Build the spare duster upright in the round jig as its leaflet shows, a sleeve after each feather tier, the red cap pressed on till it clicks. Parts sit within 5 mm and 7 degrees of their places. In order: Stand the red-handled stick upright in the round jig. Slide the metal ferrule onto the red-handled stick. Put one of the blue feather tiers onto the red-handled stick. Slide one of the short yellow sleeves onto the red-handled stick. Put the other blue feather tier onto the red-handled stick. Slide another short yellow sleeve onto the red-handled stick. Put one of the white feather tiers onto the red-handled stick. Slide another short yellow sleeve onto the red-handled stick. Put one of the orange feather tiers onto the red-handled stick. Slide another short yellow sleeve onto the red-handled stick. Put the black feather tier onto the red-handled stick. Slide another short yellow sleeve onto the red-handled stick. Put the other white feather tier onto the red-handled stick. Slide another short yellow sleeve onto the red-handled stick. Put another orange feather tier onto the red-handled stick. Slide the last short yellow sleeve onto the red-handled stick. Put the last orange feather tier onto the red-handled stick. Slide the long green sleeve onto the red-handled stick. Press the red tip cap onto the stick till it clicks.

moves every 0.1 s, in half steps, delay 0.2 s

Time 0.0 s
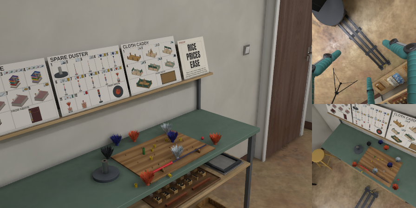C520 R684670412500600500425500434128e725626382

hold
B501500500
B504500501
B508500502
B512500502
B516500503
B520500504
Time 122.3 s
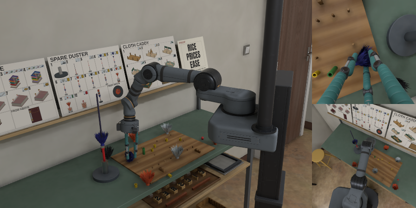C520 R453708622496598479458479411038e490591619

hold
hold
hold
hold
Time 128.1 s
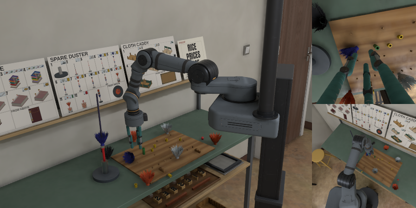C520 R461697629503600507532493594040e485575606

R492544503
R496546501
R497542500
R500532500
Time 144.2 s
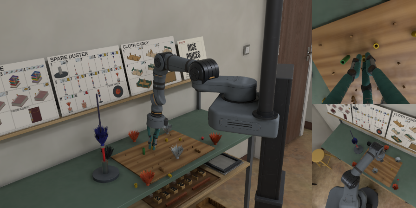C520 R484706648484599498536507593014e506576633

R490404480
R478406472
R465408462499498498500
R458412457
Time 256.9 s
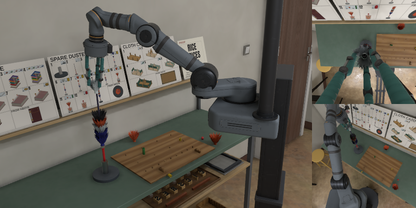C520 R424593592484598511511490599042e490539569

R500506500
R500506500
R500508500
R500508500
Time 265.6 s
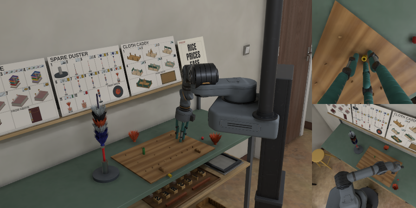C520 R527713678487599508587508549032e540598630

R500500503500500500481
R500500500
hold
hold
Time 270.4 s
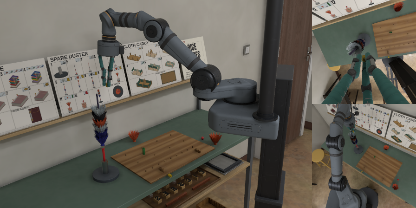C520 R433596597487599499533505594014e495537574

R470502478
R483502488
hold
R497500500
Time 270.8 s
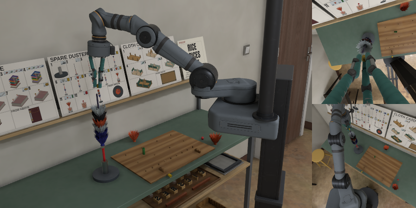C520 R426596592487599499532505595014e489541575

hold
hold
hold
hold
R499502498
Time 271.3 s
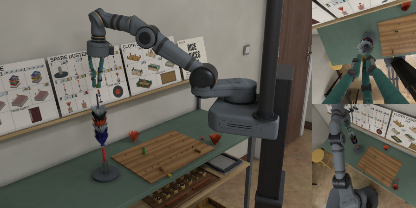C520 R426596592487599498532506595014e489542575

R497506500
R496510501
R496510501
R496510501502500499500
R496510501
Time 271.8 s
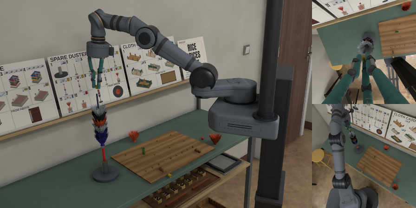C520 R425597592487599498532506595014e488542575

R496510501
R496510501
R497510500
R498510501
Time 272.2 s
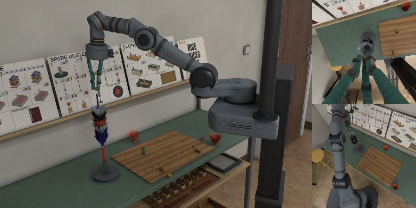C520 R424599592487599499532505595014e487544575

R500510500
R501510502
R500508500
R500506500
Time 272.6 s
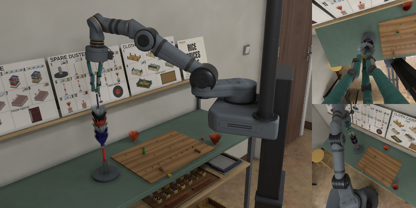C520 R424602592487599499532505595014e487544574

R500506500
hold
R500504500
R500504500
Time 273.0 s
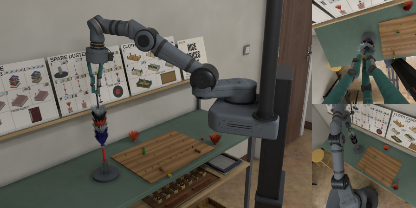C520 R424603592487599499532505595014e487544574

R500506500
R500508500
R500510500
R500512500
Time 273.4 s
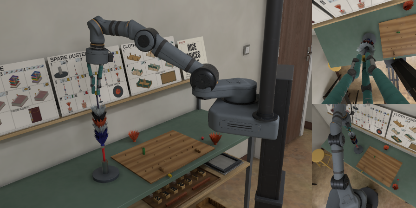C520 R424604592487599499532505595014e487544573

hold
R500504500
hold
hold
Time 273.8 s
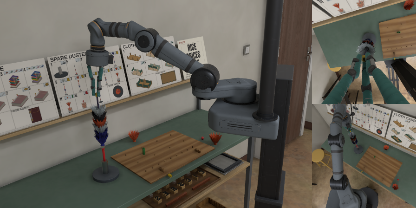C520 R424606592487599499532505595014e488545573

hold
R500504500502500499500
R500512500500500497500
R500524500499500496500
R498536501498500494500
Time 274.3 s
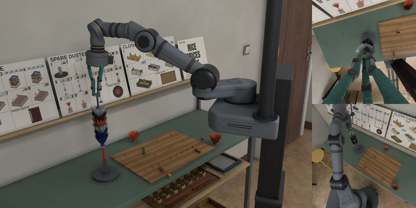C520 R424607592488599499532504595014e487545573

R498546501498500494500
R498554501498500494500
R499550498
R499542498502500499500
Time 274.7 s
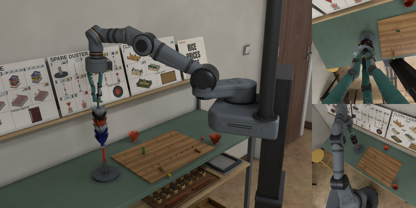C520 R424617592493600498532504595014e484551574

R500530500
R500516500500500500517
R501508502
hold
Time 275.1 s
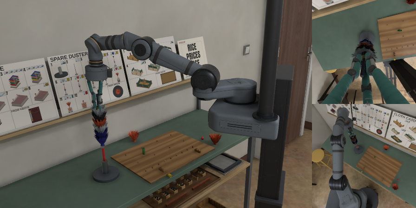C520 R424624592494600498532504595016e484553573

hold
hold
hold
hold
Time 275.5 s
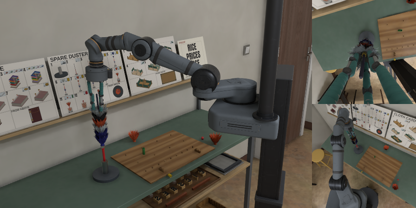C520 R424624592494600498532504595031e484553573

hold
R500490500
R498478501
R501464507
R506458518
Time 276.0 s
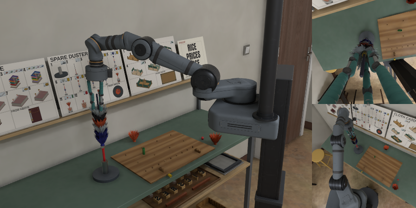C520 R424622592494600498532504595031e484553573

R515464542
R522476564
R529486582
R534494588
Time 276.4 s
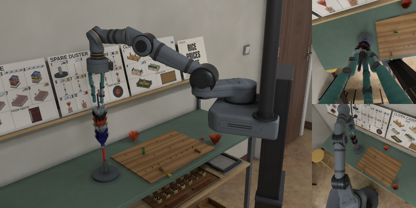C520 R427614600494600498532504595031e485549580

R542504586500496500500
R549510578501490502540
R560520567500486503540e539486520
R569530555500482503540
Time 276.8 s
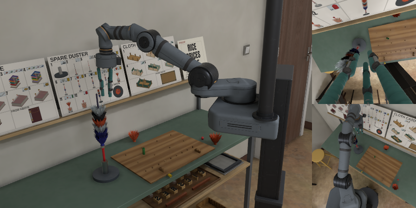C520 R435615619493600498529504596033e491547590

R577538549501478504540
R581542545502476506540
R586544547502476506540
R587544546501476504533
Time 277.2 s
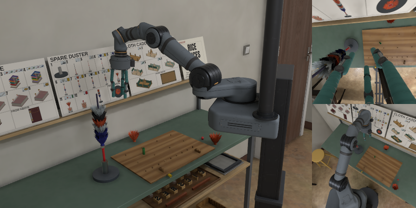C520 R451622630490599497513505599065e501544592

R586544547501476504500
R583544544501476504500
R585544543501476504500
R586544542501476504500
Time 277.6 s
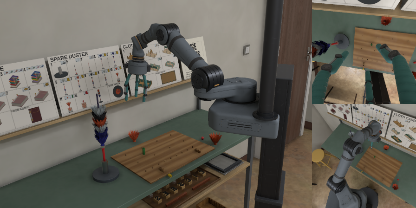C520 R470632640486599495494504600098e512543597

R586544542501476504500
R588544540502476506500e547518534
R590544536502476506500
R589542532502476506500
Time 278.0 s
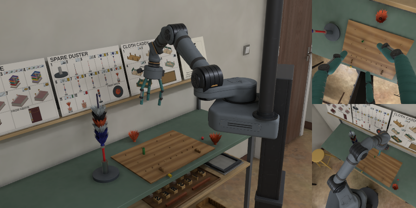C520 R489642649483598493476503597098e522545605

R589540529502478506500
R591544528502478506500
R594542525502478506500
R595540524502478506500
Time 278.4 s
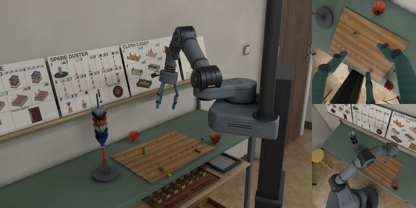C520 R508651656479597491459500591098e533549613

R596540521504478505500
R593540518504478505500
R594540515502478506500e559532530
R596540516502480506500e562534530
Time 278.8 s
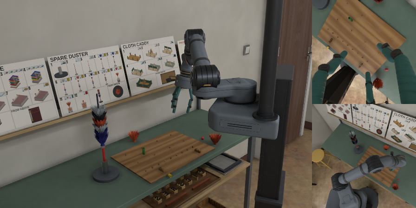C520 R528660660477597490445495583098e545554621

R599540516505480506500e565532530
R596540516505480506500
R596538516504480505500
R596538516504478505500
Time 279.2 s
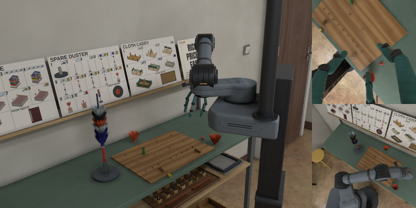C520 R550669664473596488433490573098e559561628

R596540516503478508500
R594542515503480508500
R585546512504482505500e561550526
R570548508504484505500
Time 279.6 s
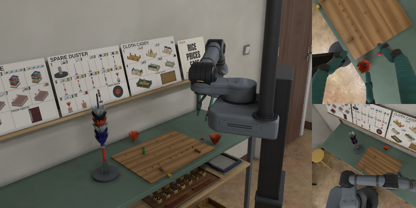C520 R570678667470594485422485561098e574570636

R552546505502486503500
R538540503503490500500
R522530503503494500500
R511518501
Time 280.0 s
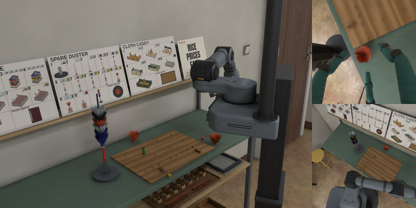C520 R583687669469594483417482552098e583580641

R504508499
hold
hold
hold
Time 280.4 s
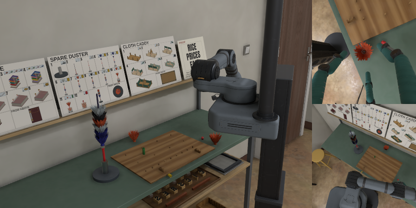C520 R584690669469594484416481551098e585582642

R496510498
R493520495
R489536493
R485548491
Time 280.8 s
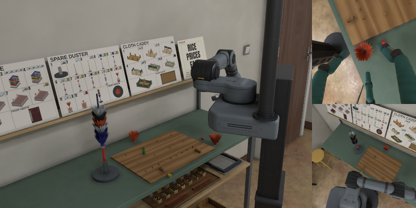C520 R584692668469594484416481551098e584584642

R484552490
R485546491
R489534493
R493520498
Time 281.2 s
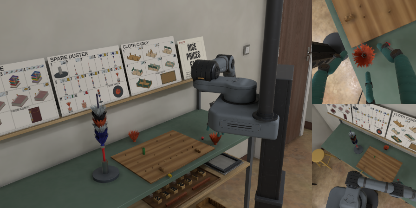C520 R581702666469594484416481551098e583591642

R498508501
R500502500
hold
R499500498500500500460
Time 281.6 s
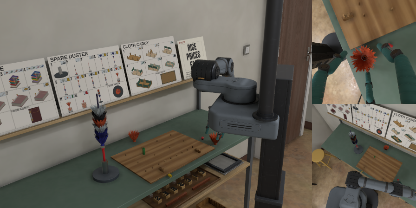C520 R580705666469594484416481551098e583593642

R500500500500500500460
R500500500500500500460
R500500500500500500460
R500500500500500500460
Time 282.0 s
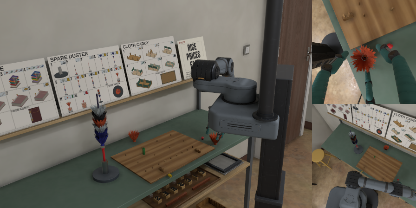C520 R580705666469594484416481551084e583593642

R500500500500500500464
hold
hold
hold
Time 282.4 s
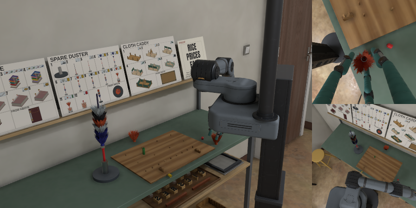C520 R580705666469594484416481551049e583593642

hold
hold
R500500500500500500494
hold
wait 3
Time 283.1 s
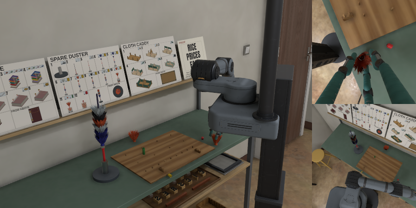C520 R580705666469594484416481551044e583593642

R500492500
R500480500
R497458500e493470488
R493438498500502500500
R481428495502508499500
R464426490503516498500
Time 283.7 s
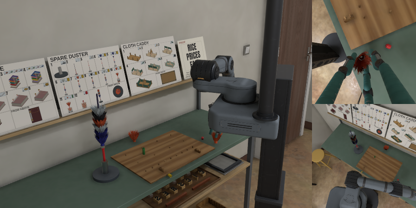C520 R579698666469594485416481551044e581586639

R445434485503524495500
R426446480503532495500
R413454477506538495500
R407460476508542494500
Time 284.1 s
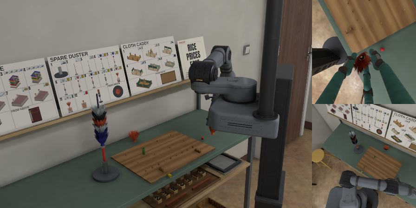C520 R570684663471595493424481563044e572571629

R403462474508544494500
R402464473508542494500
R403462474508542494500
R403460474507540492500
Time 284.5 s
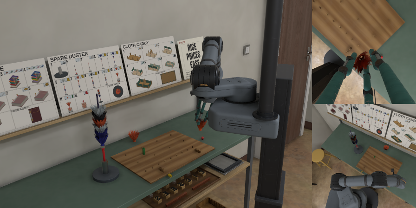C520 R550675658475596508447480582044e558557614

R407458472505534493500
R408456468506528495500
R412452465503520498500
R413448461502512499500
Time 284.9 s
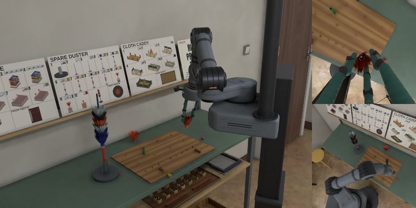C520 R530666652483597519470477593044e542545603

R418446460500506500500
R419444459e448446462
R420444456
R420444456
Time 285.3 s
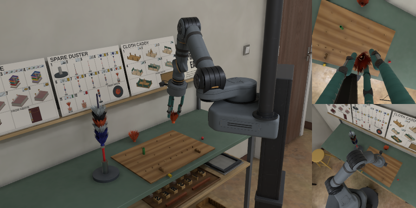C520 R511654643486596523478475594044e530532595

R420442456
R419442455
R419442455
R420442456500502500500
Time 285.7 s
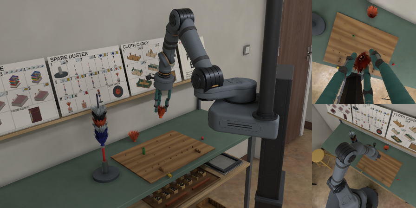C520 R494642634486597522478475594044e523525583

R423442454
R424440453
R426438451
R428438450
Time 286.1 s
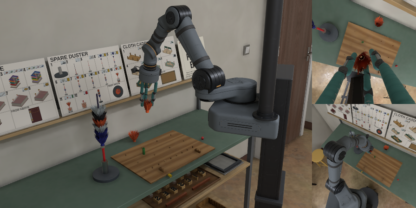C520 R477629623487597522478475594044e519522572

R426440449
R426438449
R429438449
R429438449
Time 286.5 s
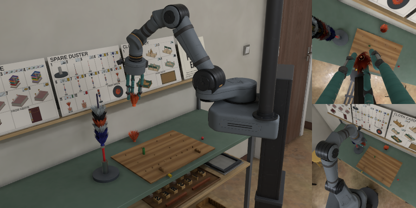C520 R461615612487597522478475594044e515521565

R429440449501502502500
R429442449
R433448454501504502500
R437452455502506503500
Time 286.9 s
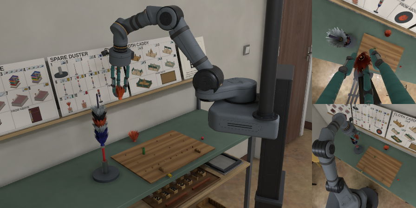C520 R446601601486596523479475594044e508524561

R449462464505508503500
R459470471504508502500
R472482481504506502500
R484490490
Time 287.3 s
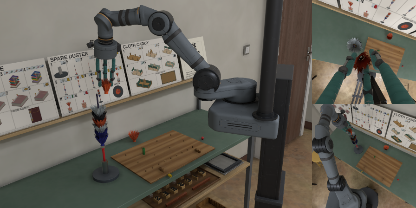C520 R434591591486596526485472595044e499529558

R493496498501502502500
hold
hold
hold
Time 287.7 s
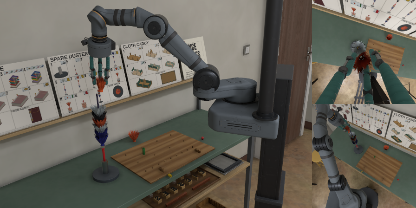C520 R430589589486595528488470595044e497530558

hold
R497500502502500499500
R491500505
R489502506
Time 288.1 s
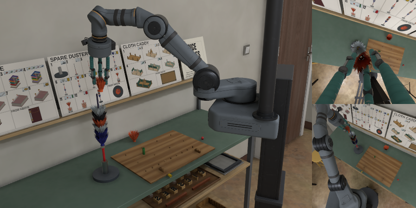C520 R430589589486595528487470595044e497530558

R489502506
R489500506
R489500506
R489502506
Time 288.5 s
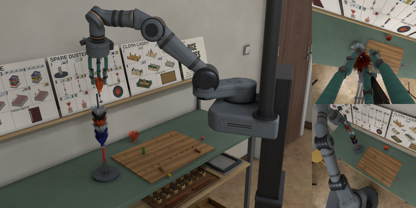C520 R428589591487595529487470594044e494533559

R489502506
R489502506
R489500506
R491500505
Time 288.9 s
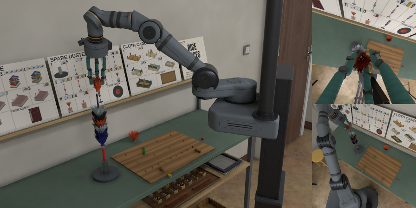C520 R426590592487595529487470594044e492535561

R491502505
R494506502
R497510502
R500510500
